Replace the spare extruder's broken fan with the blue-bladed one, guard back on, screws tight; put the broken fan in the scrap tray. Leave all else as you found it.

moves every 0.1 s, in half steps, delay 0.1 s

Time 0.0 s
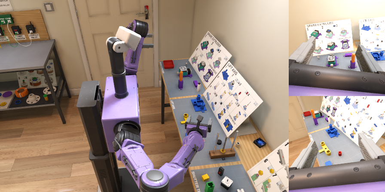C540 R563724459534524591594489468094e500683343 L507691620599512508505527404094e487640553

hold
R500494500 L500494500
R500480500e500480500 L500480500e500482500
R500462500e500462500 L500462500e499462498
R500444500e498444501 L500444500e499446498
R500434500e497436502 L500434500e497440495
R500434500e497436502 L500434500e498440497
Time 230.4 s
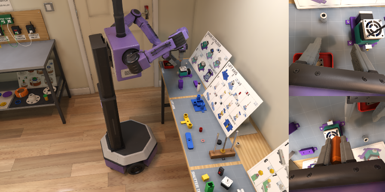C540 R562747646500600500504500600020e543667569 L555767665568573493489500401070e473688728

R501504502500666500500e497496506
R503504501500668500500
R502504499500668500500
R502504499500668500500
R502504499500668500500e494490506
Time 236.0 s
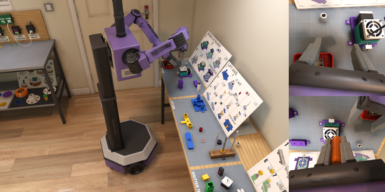C540 R562746646500600500467500594020e543667568 L555767665567573493489500401070e473688728

R500508500500528500500
R500504500500568500500e496494505
R500504500500608500500
R500504500500638500500
R500504500498654501500
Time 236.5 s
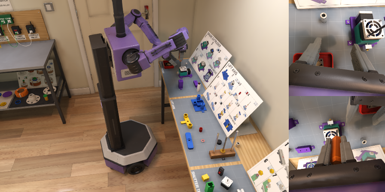C540 R562748646500600500494500600020e543667569 L555767665568573493489500401070e473688728

R500504500498660501500
R500504500500662500500
R500504500499662498500
R502504499500662500500e496492505
R502504499500662500500
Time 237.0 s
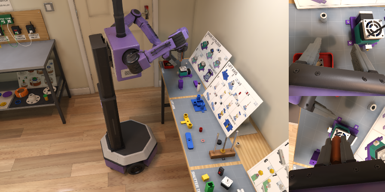C540 R562748647500600500583500556020e543667569 L555767665568573493489500401070e473688728

R502504499500662500500
R502504499497662499500
R502504499498662501500
R502504499498662501500
R502504499499662498500e494490506
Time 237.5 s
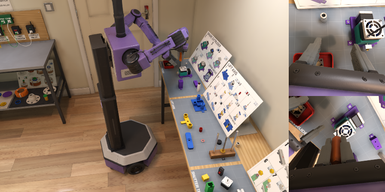C540 R562748647500600500589500454020e542665570 L555767665568573493489500401070e473688728

R500504500499662498500
R500504500499662498500
R502504499500662500500
R502504499500662500500e491488509
R502504499500662500500
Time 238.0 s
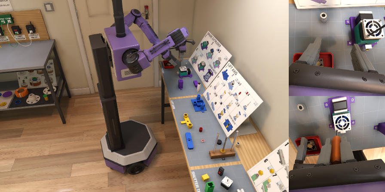C540 R562748646500600500502500400020e541664570 L555767665568573493489500401070e473688728

R500502500498652501500
R500494500
R500484500497538499500
R500482500500462500500
R500486500500402500500
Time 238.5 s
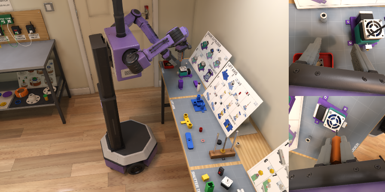C540 R562747646500600500427500432020e540661572 L555767665567573493489500401070e473688728

R499494498500366500500
R500498500500348500500
R502500499500344500500
R501502502500340500500e504508495
R500502500500340500500
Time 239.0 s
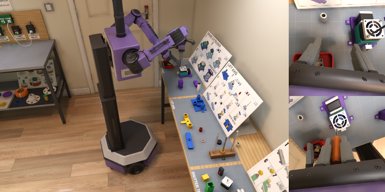C540 R562745646500600500498500400020e541663570 L555767665567573493489500401070e473688728

R500502500502340499500
R500500500500340500500
R500500500501340502500
R500500500500340500500
R498502501501340502500e502504499
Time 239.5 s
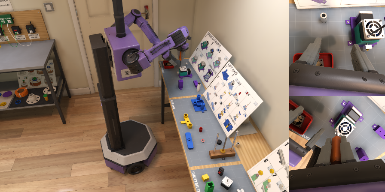C540 R562746646500600500587500450020e542664570 L555767665567573493489500401070e473688728

R498502501500338500500
R498502501500338500500
R499500498500338500500
R499502498500340500500
R499500498500340500500
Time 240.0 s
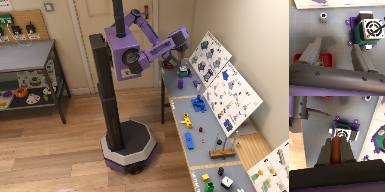C540 R562746647500600500585500552020e542665569 L555767665567573493489500401070e473688728

R499502498500340500500
R500502500500338500500
R500502500500346500500
R500500500500386500500
hold
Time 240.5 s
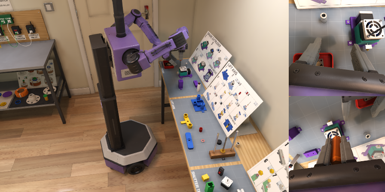C540 R562746646500600500495500600020e543667568 L555767665567573493489500401070e473688728

hold
R500500500500490500500
R500500500
hold
hold
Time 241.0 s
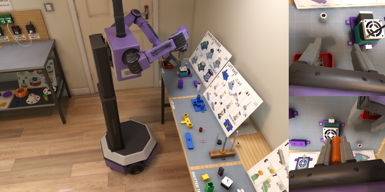C540 R562746646500600500467500594020e543667568 L555767665567573493489500401070e473688728

R499506498
R499510498500502500500
R499512498500512500500
R500508500500528500500
R500504500500568500500e497496506
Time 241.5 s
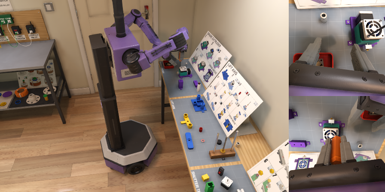C540 R562748646500600500469500595020e544668568 L555767665568573493489500401070e473688728

R500504500500610500500
R500504500500640500500
R500504500498656501500
R500504500498662501500
R502504499500664500500
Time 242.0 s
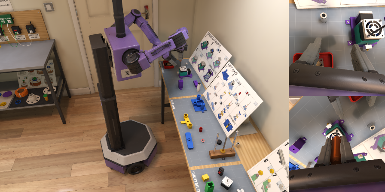C540 R562748647500600500543500590020e543667569 L555767665568573493489500401070e473688728

R502504499500666500500e496492505
R502504499500666500500
R502504499500666500500
R500504500498666501500
R500504500498666501500
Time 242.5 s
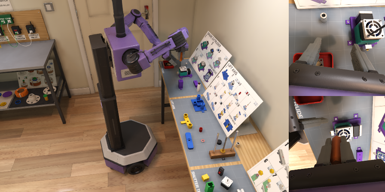C540 R562748646500600501600500503020e543666569 L555767665568573493489500401070e473688728

R502504499498664501500
R502504499497664499500
R502504499499664498500e493488508
R500504500499666498500
R501504497500666500500
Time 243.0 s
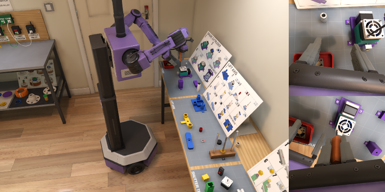C540 R562748646500600500549500413020e542665570 L555767665568573493489500401070e473688728

R502504499500666500500
R501504497498658501500
R500504500498616501500
R500504500498570501500
hold
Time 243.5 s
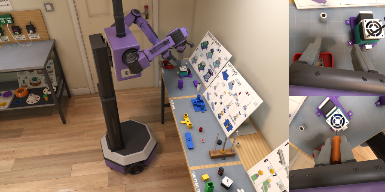C540 R562748646500600500455500411020e541663570 L555767665568573493489500401070e473688728

hold
hold
hold
R500500500499532498500
R499496498499568498500e491486505
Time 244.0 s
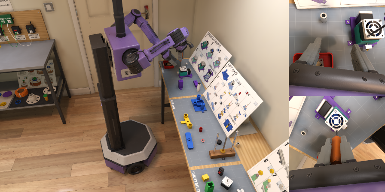C540 R562748646500600500447500415020e541663571 L555767665568573493489500401070e473688728

R499494498500610500500
R499494498500638500500
R500494500500654500500
R500496500498656501500
R500494500500638500500
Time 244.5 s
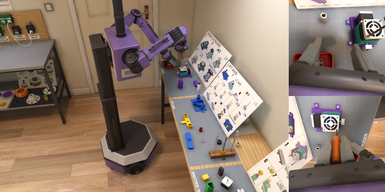C540 R562747646500600500403500477020e539661572 L555767665567573493489500401070e473688728

R500494500500612500500e489484509
R500494500500572500500
hold
hold
hold
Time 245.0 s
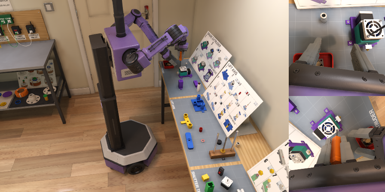C540 R562746646500600500407500536020e538658573 L555767665568573493489500401070e473687728

R500498500500502500500
hold
hold
R498480497500498500500
R499464489500488500500 L500498500
R497462465500456500500 L496490500501500502500
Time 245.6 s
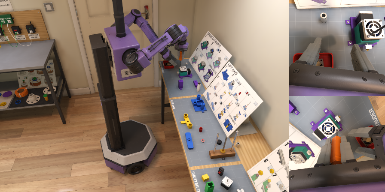C540 R562746646500600500407500537020e537658573 L555767665567573493489500401070e473687728

R494474437500418500500 L488478500501500506500
R490488409500384500500 L481464499502500512500
R490496391500362500500 L477452497503500517500
R487500383498352501500 L473446497502500520500
R486500380498346501500 L473444497502500520500
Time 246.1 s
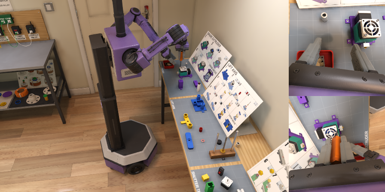C540 R561741635500600500401500486020e539653560 L553763665564577493489500401070e472684728

R486500380498344501500e497486387 L474450499503500517500
R487500382500344500500 L478458498502500515500
R488500388500352500500 L485472497
R488502397498366501500 L492484498
R492512420498396501500
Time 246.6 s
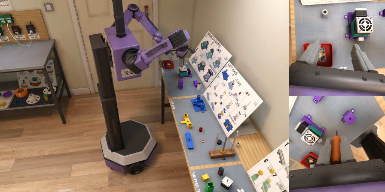C540 R559741612500600501461501408020e539651538 L548754665555583494489500401070e469676729

R494524444498428501500
R497536470498460501500
R497540486
R500532496499492498500
hold
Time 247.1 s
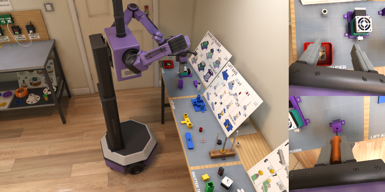C540 R558745601499600500509500400020e539653528 L548753665554584494489500401070e469676728

hold
hold
hold
R500506500
R500512500
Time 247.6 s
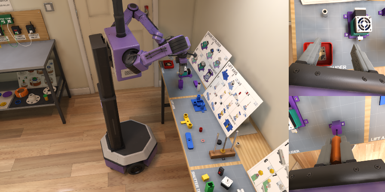C540 R558748601500600500510500401020e539654529 L548753665554584494489500401070e469676728

R500516500
R500518500
hold
R499508498
hold
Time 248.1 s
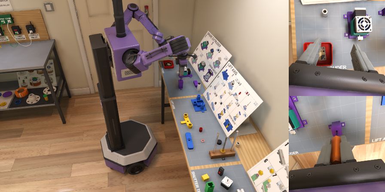C540 R558750601500600500510500401020e540655530 L548753665554584494489500401070e469676728

hold
hold
R498512501501500502500
R498524501
R500546500
R500558500
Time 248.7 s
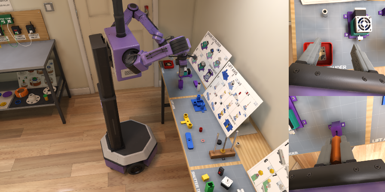C540 R557752601500600500510500401020e541656530 L548753665554584494489500401070e469676728

R500560500
R498550501
R498532501
hold
R499506498
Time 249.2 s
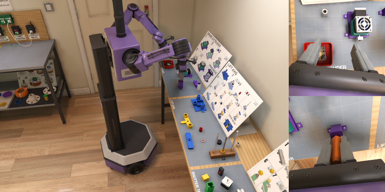C540 R558762601499600500510500401020e544660533 L548753665554584494489500401070e469676728

R499502498500500500530
hold
hold
hold
hold
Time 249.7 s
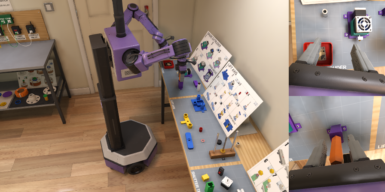C540 R557763601500600500510500401050e544661533 L548753665554584494489500401070e469676728

hold
R501484502
R501462502
R500428500
R499400498501500497540e468450475
R496388497502500492540
R493390499502500483540
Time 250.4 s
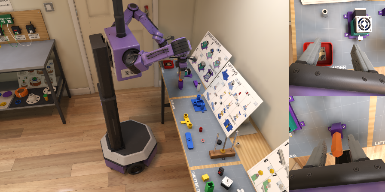C540 R558754601500600500510500401052e541657530 L548753665554584494489500401070e469676728

R488408500502500471511
R486430499503500460500
R483446498503500452500
R483454498505500451500
R483460498505500456500
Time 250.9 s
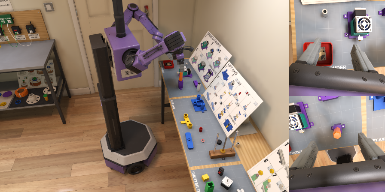C540 R556737601519598502510500401094e532645525 L548753665554584494489500401070e469676728

R486466499505500463500
R490478499502500476500
hold
hold
hold
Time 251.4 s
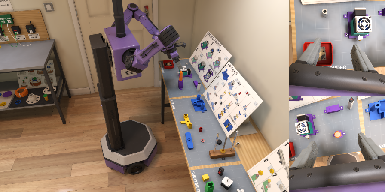C540 R553731600541591505510501401094e526638525 L548753665554584494489500401070e469676728

hold
hold
hold
hold
hold
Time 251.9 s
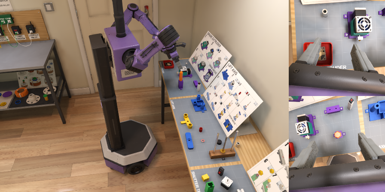C540 R553731600542591505510500401094e526638526 L548753665554584494489500401070e469676728

hold
hold
hold
hold
hold
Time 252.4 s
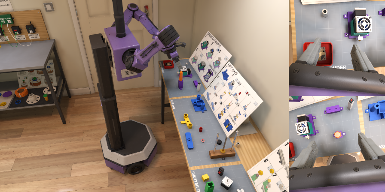C540 R553731600541591505510500401094e526638526 L548753665554584494489500401070e469676728

done
